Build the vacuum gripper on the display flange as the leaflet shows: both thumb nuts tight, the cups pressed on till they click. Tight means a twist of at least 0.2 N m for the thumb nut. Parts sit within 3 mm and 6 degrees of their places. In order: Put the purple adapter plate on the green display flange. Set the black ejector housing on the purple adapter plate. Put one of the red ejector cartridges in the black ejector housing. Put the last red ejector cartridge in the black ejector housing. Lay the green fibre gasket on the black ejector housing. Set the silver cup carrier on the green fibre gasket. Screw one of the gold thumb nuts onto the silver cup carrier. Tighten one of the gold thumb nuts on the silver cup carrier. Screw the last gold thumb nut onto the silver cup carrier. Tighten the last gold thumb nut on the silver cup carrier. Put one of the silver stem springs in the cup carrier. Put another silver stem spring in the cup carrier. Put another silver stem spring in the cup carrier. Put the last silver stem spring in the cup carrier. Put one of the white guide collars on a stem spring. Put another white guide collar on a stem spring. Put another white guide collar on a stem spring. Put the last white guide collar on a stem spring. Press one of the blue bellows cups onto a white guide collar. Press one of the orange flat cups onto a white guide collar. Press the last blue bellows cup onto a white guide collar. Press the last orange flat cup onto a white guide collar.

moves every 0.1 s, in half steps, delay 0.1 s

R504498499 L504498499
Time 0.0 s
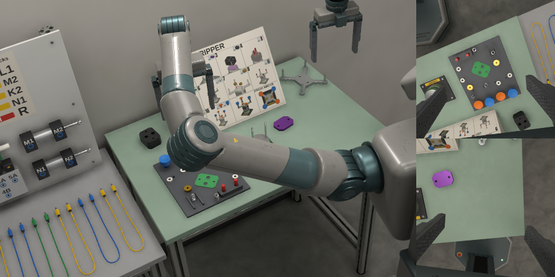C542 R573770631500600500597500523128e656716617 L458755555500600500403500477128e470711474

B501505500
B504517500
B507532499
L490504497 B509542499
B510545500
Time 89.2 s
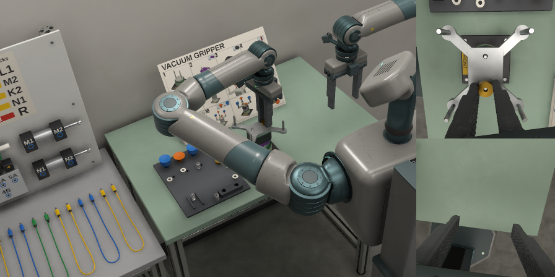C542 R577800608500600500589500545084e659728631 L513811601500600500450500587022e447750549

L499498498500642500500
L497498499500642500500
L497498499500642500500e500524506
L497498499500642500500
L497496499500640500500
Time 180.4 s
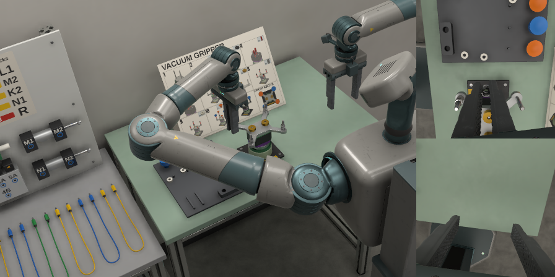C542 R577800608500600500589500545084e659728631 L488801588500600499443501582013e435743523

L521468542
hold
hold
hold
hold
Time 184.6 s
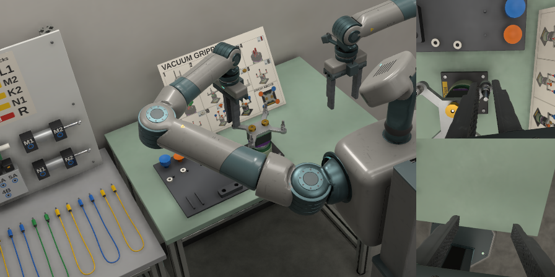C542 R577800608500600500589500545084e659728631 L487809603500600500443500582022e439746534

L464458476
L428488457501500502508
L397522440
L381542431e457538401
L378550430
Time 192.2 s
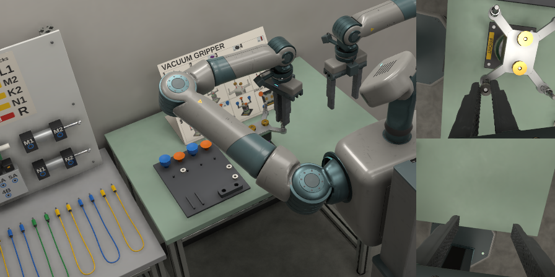C542 R577800608500600500589500545084e659728631 L527804593500600500432500574017e454734550

L499512498
hold
hold
hold
L501500497501500502510
hold
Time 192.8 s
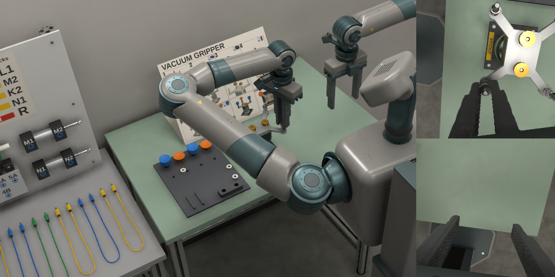C542 R577800608500600500589500545084e659728631 L527806593500600500432500574017e453736551

hold
hold
L502492499
L499468498
L493442498
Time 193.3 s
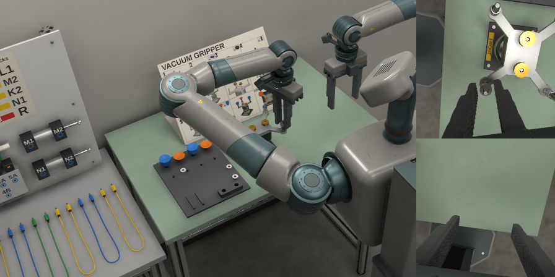C542 R577800608500600500589500545084e659728631 L527806593500600500432499574027e454736551

L461426492500506500500
L426428488500512500500
L392458482500518500500e440514419
L370490479500520500503e431534410
L359520479498522501500e427552405
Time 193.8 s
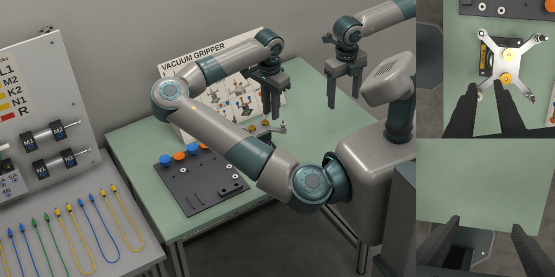C542 R577800608500600500589500545084e659728631 L515794592500600501437499578027e449733543

L357536478498524501500e433558405
L357544479498524501500
L361552478501524502500
L364558479501524502500
L368564480501524502500
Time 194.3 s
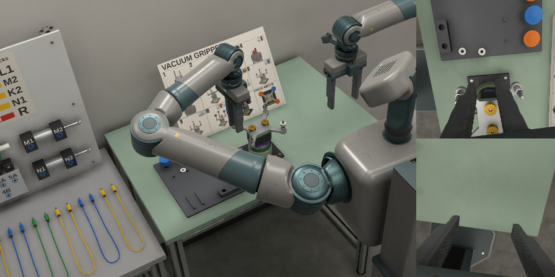C542 R577800608500600500589500545084e659728631 L487802588501600500451500587030e435744523

L370570479501524502500
L373576481501522502500e475552428
L375580482501522502500
L378582483501522502500
L382582482501522502500
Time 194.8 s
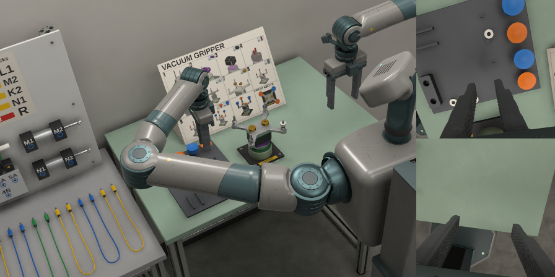C542 R577800608500600500589500545084e659728631 L461817584501600500466500594030e429756507

L388580482501522502500
L414572485501516502500
L446562491501512504500
L477542495
L493522498
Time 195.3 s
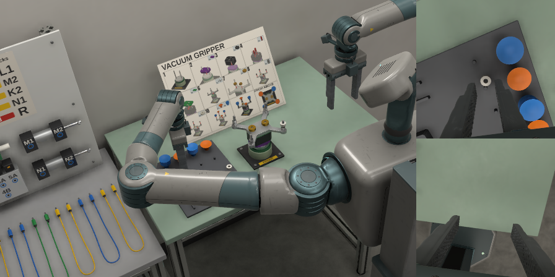C542 R577800608500600500589500545084e659728631 L442833581500600500477500597030e427764498

hold
hold
hold
L502508499
L504518499
L504524499
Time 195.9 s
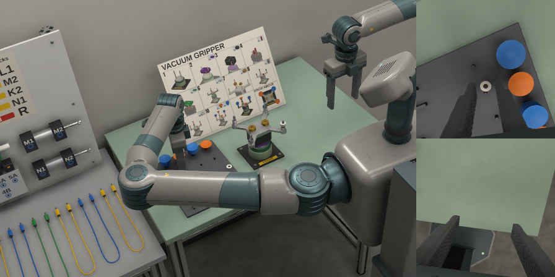C542 R577800608500600500589500545084e659728631 L441835581499600500478500598030e427766497

L504522499
L502514499e501500508
hold
hold
hold
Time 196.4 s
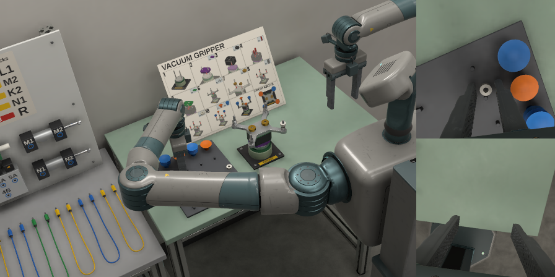C542 R577800608500600500589500545084e659728631 L441839581500600500478500598030e427766498

hold
L504498499500500500470
hold
hold
hold
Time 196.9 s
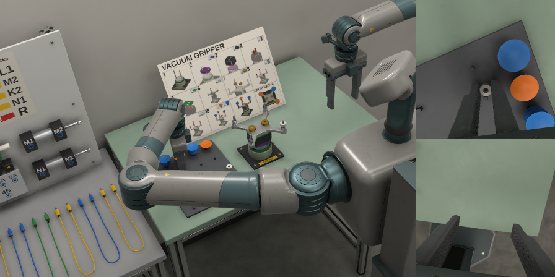C542 R577800608500600500589500545084e659728631 L441839581500600500478500598018e427766498

L502482499
L504454499
L514418504
L533390510
L558380520e509450537
L584384528
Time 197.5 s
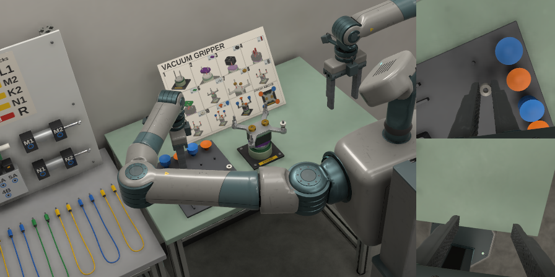C542 R577800608500600500589500545084e659728631 L443830582500600500478500598018e427763498

L603396536
L616406540
L621414543499500498500
L625422544
L630428544e538446597
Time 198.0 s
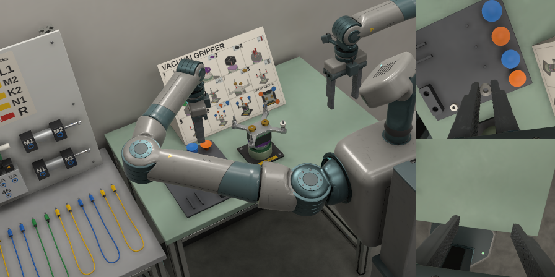C542 R577800608500600500589500545084e659728631 L462809589499600500478500598018e430753511

L634436545e545444601
L637444548e553444604
L640452549
L640460549
L637468548
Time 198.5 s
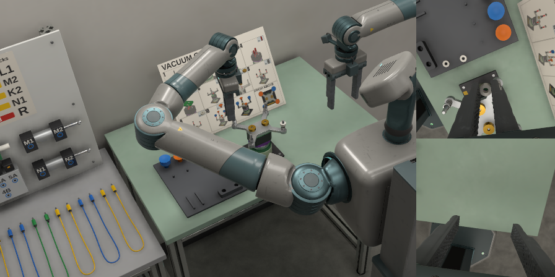C542 R577800608500600500589500545084e659728631 L488797599500600500478500598018e439742531

L623476542
L601482535e560472575
L571486522
L540492512
L518494504
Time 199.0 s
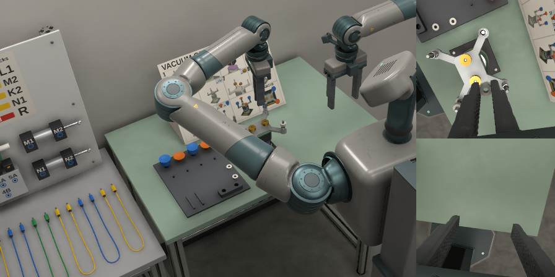C542 R577800608500600500589500545084e659728631 L511792607500600500478500598018e451735548

hold
hold
hold
L503508514
L504518530
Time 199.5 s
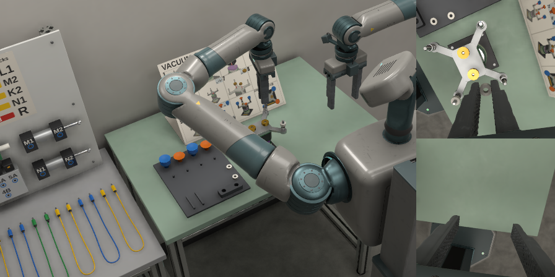C542 R577800608500600500589500545084e659728631 L513791608500600500478500598018e453735550

L505528545
L505532551
L506530540
L505526526
L502522512
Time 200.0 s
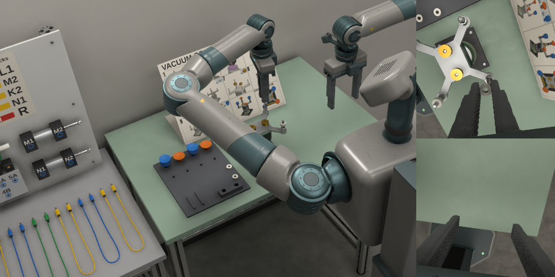C542 R577800608500600500589500545084e659728631 L514797617500600499478501598018e456738555

L501520504
L500518500
L499520498
L501524497
L501528497
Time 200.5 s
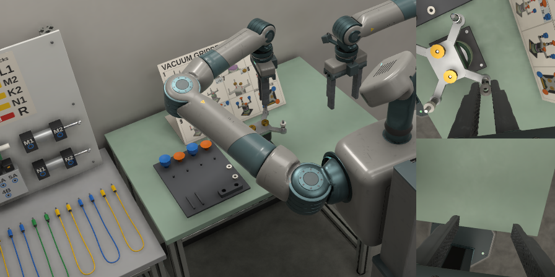C542 R577800608500600500589500545084e659728631 L514801618500600500478500598018e456740556

L501528497
L499524498
hold
hold
hold
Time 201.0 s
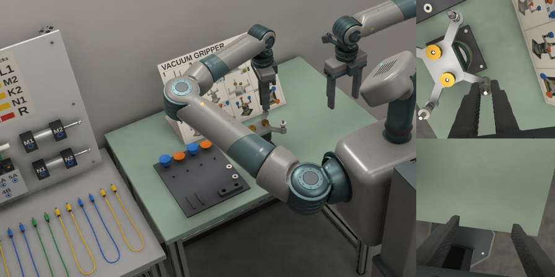C542 R577800608500600500589500545084e659728631 L514806618500600500478500598018e455743557

L500500500
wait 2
L500500500501500502510
L499498498501500502509
hold
L501498497
L501484496e501490497
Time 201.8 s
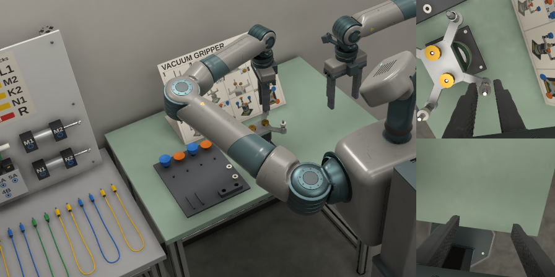C542 R577800608500600500589500545084e659728631 L514806618500600500478500598027e455744557

L498458494e501476491
L482434479500504500500e492466475
L458422451500510500500e472466448
L433432424500518500503
L414452405500524500500
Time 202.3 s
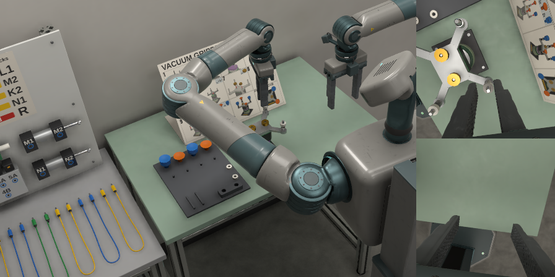C542 R577800608500600500589500545084e659728631 L512798615500600500480500598027e454739554

L410488398500528500500
L411528402500528500500
L421568411497528499500
L431596422498524501500e442564412
L440612430498522501500
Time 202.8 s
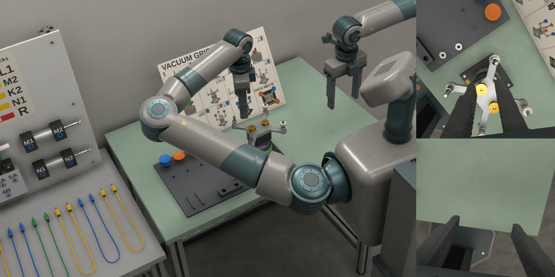C542 R577800608500600500589500545084e659728631 L495797597500600501497499600030e440743533

L444618435498522501500
L450622441500522500500
L456622447500520500500
L468614462500514500500
L481596477
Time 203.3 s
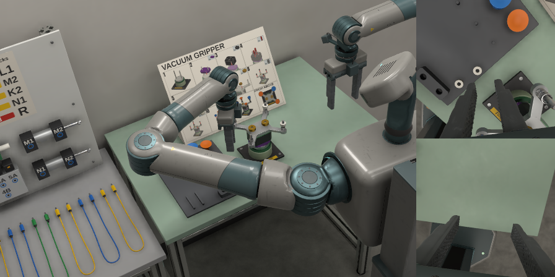C542 R577800608500600500589500545084e659728631 L483821584500600500513500599030e431757517

L494568487e494528489
hold
L501512497
hold
hold
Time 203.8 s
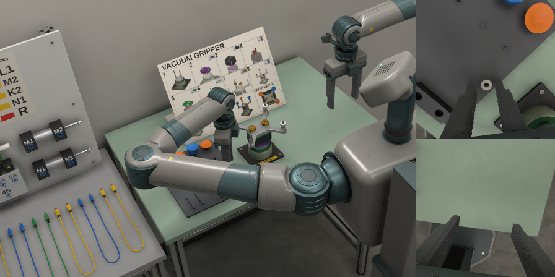C542 R577800608500600500589500545084e659728631 L480835581500600500516500599030e429764513

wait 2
L502510499
L503520501
L503526501
L502524499
L502514499
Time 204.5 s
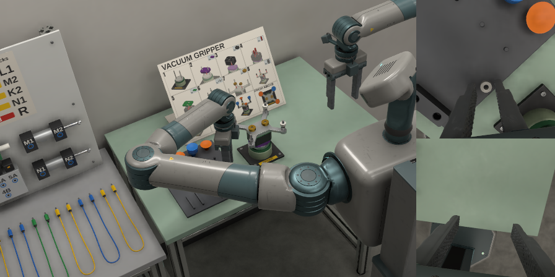C542 R577800608500600500589500545084e659728631 L480837581500600500516500599030e429765514

hold
hold
hold
L502498499500502500470
hold
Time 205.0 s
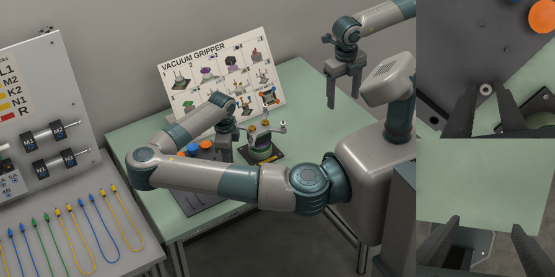C542 R577800608500600500589500545084e659728631 L480839582500600500516500599030e429766514

hold
hold
L504484501
L506460506
L512426517
L521398531
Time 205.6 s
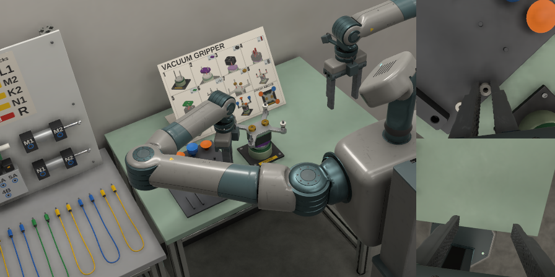C542 R577800608500600500589500545084e659728631 L480837582500600500517500599017e429765514

L527376541e523438554
L533368546e527430559
L532366548
L533368546
L529384541
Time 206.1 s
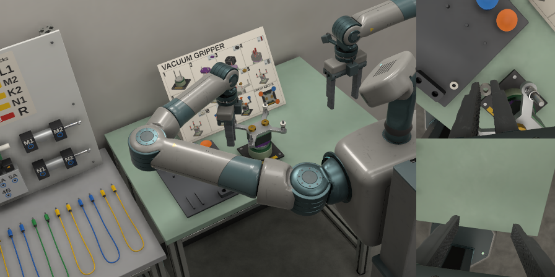C542 R577800608500600500589500545084e659728631 L485815590500600500517500599017e433754523

L524406532
L516436522
L510462511
hold
hold
